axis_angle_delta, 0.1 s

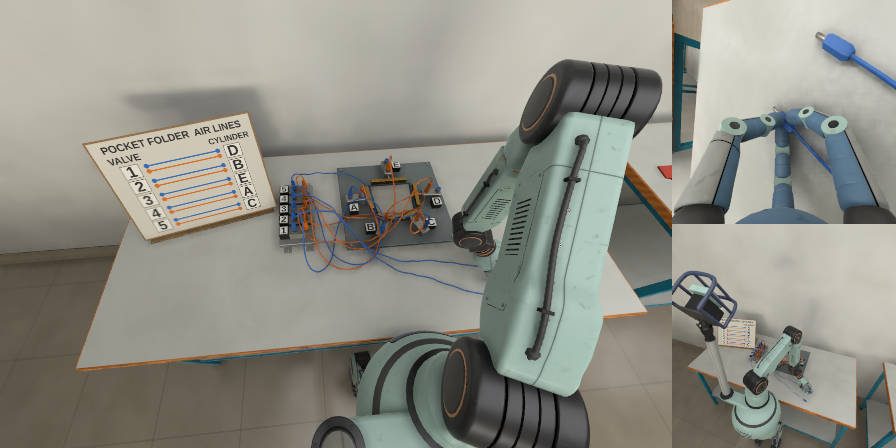R 261 -318 815, -21 -68 -71, 21 68 -71, 7, tips 0 -9 145, 12 4 145, -12 4 145. Base. Head -5 60. Camera 35 204 1551, 50 -4 -87, -9 -100 0

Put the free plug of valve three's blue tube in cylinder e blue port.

position: 0.0 0.0 0.0; gripper: 0.0; thumb: 0.0 1.0 -0.6; index: -1.9 -0.8 -1.2; middle: 1.8 -0.7 -1.0
base: 0.0 0.0 0.0
